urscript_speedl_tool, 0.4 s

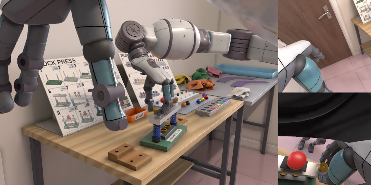R 63 250 790, 0 100 0, 70 0 -72, 24, tips 21 32 153, 34 78 155, 10 76 154. L -86 81 268, 0 100 0, 88 0 -47, 119, tips 22 14 152, 30 -130 154, 6 -130 154. Base. Camera 387, 0 24 97, 100 -2 0

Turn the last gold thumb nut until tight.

speedl(in_tool([-0.001, 0.003, 0.003, 0.00, 0.00, 0.00]), a=5) # right
rq_move(245) # right
set_thumb([0.005, 0.035, -0.007]) # right
set_index([-0.002, -0.023, -0.006]) # right
set_middle([-0.003, -0.006, -0.005]) # right
speedl(in_tool([0.000, 0.000, 0.000, 0.00, 0.00, 0.00]), a=5) # left
rq_move(0) # left
set_thumb([0.000, 0.000, 0.000]) # left
set_index([0.000, 0.000, 0.000]) # left
set_middle([0.000, 0.000, 0.000]) # left
set_base([0.000, 0.000, 0.000])
